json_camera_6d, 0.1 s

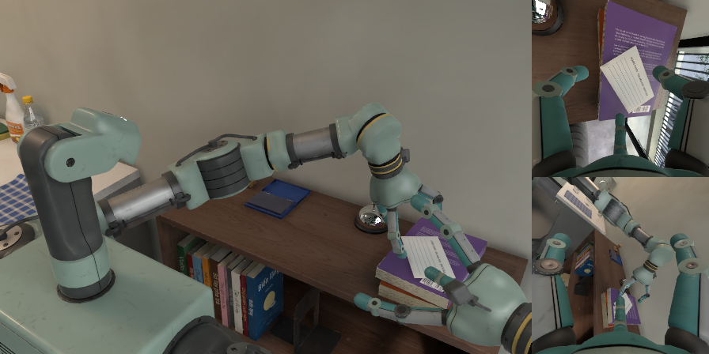R 185 110 645, -58 -34 74, 75 -58 32, 142, tips 0 -82 147, 71 41 147, -71 41 147. L 283 102 971, 40 78 48, 91 -37 -18, 103, tips 0 58 147, 50 -29 147, -53 -32 147. Camera 689, -2 -86 -51
{"right": {"position": [0.185, 0.110, 0.645], "rotation": [-0.315, -0.742, -0.592, 0.750, -0.577, 0.324], "gripper": 0.142, "thumb": [0.000, -0.082, 0.147], "index": [0.071, 0.041, 0.147], "middle": [-0.071, 0.041, 0.147]}, "left": {"position": [0.283, 0.102, 0.971], "rotation": [-0.041, -0.513, 0.857, 0.914, -0.367, -0.176], "gripper": 0.103, "thumb": [0.000, 0.058, 0.147], "index": [0.050, -0.029, 0.147], "middle": [-0.053, -0.032, 0.147]}}

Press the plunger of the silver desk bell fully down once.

{"right": {"position": [0.184, 0.109, 0.646], "rotation": [-0.317, -0.742, -0.591, 0.750, -0.578, 0.323], "gripper": 0.142, "thumb": [0.000, -0.082, 0.147], "index": [0.071, 0.041, 0.147], "middle": [-0.071, 0.041, 0.147]}, "left": {"position": [0.263, 0.062, 1.003], "rotation": [-0.215, -0.512, 0.832, 0.875, -0.480, -0.070], "gripper": 0.101, "thumb": [0.000, 0.058, 0.147], "index": [0.051, -0.029, 0.147], "middle": [-0.050, -0.030, 0.147]}}
